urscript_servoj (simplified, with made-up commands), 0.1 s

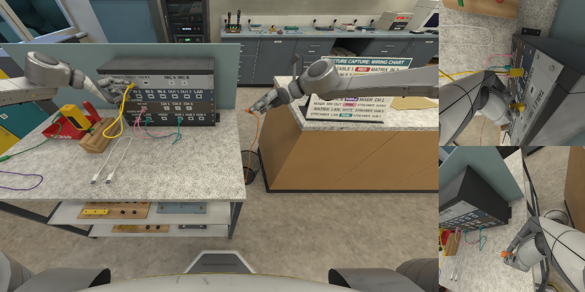R joints 94 72 -107 98 -29 32 -139, 617 -123 1083, -31 85 -43, 81 0 -59, 2, tips 16 35 135, 18 58 135, 7 48 68, -11 47 60. L joints 78 83 -94 74 -21 48 -72, 742 389 1113, 64 -77 -5, 10 1 100, 0, tips 16 -37 134, 18 -58 135, 7 -48 67, -11 -47 60. Torso joints 714. Base. Head 0 48. Camera 134 1 1410, 67 0 -74, 0 -100 0
right: servoj([1.6359, 1.2611, -1.8749, 1.7119, -0.5054, 0.5613, -2.4295])
right: rq_move(251)
right: set_thumb([0.016, 0.035, 0.135])
right: set_index([0.018, 0.058, 0.135])
right: set_middle([0.007, 0.048, 0.068])
right: set_ring([-0.011, 0.047, 0.060])
left: servoj([1.3644, 1.4475, -1.6478, 1.3002, -0.3642, 0.8376, -1.2543])
left: rq_move(254)
left: set_thumb([0.016, -0.037, 0.134])
left: set_index([0.018, -0.058, 0.135])
left: set_middle([0.007, -0.048, 0.067])
left: set_ring([-0.011, -0.047, 0.060])
set_torso([0.714])
set_base([0.000, 0.000, 0.0000])
set_head([0.0012, 0.8361])

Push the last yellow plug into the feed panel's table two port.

right: servoj([1.6356, 1.2602, -1.8749, 1.7102, -0.5048, 0.5623, -2.4299])
right: rq_move(255)
right: set_thumb([0.021, 0.051, 0.130])
right: set_index([0.021, 0.042, 0.129])
left: servoj([1.3658, 1.4402, -1.6484, 1.2922, -0.3639, 0.8394, -1.2530])
left: set_thumb([0.019, -0.068, 0.121])
left: set_index([0.024, -0.029, 0.119])
set_head([0.0014, 0.8333])
